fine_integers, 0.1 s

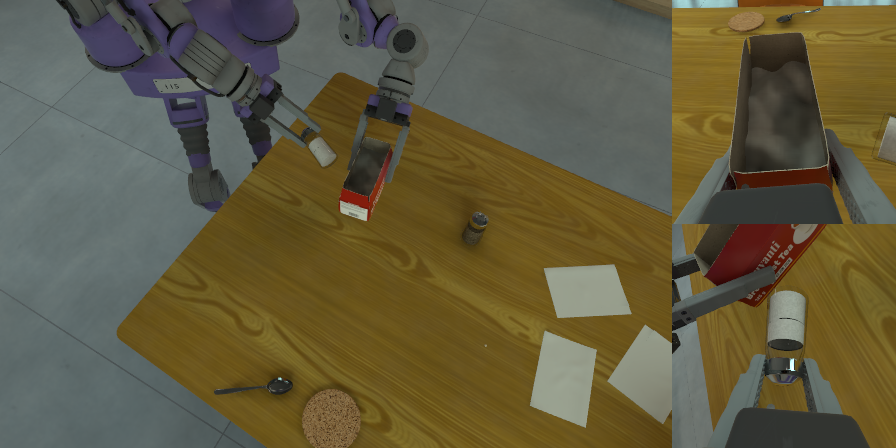R 335 206 871, 30 65 -70, 20 -76 -62, 32. L 444 308 860, 66 -45 -60, -56 -83 0, 65. Camera 942 143 1608, -47 9 -88, 22 98 -2
33482,20599,87146,-23874,-1034,-4622,3246,44377,30835,86031,24801,-7589,12460,6453

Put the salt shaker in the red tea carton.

33561,20488,88138,-23671,848,-4024,2665,44349,30830,86080,24789,-7586,12481,5879
